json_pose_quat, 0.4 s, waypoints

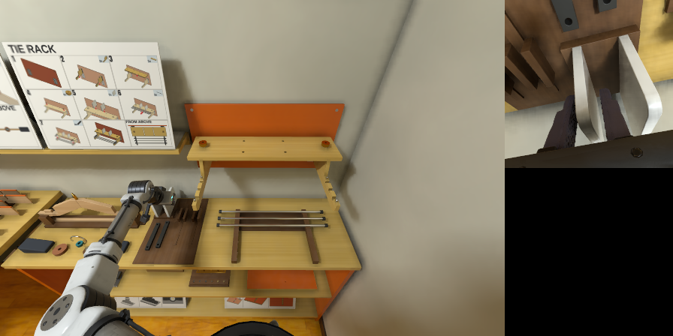R 831 368 65, 50 0 -86, 0 100 0, 26. Base. Head 0 39. Camera 256 0 730, 78 0 -63, 0 -100 0
{"arm": {"position": [0.831, 0.368, 0.065], "rotation": [0.261, 0.002, 0.965, -0.002], "gripper": 0.026}, "base": [0.000, 0.000, 0.000], "head": [0.000, 0.682]}

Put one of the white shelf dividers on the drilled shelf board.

{"arm": {"position": [0.831, 0.368, 0.066], "rotation": [0.261, 0.003, 0.965, 0.002], "gripper": 0.003}}
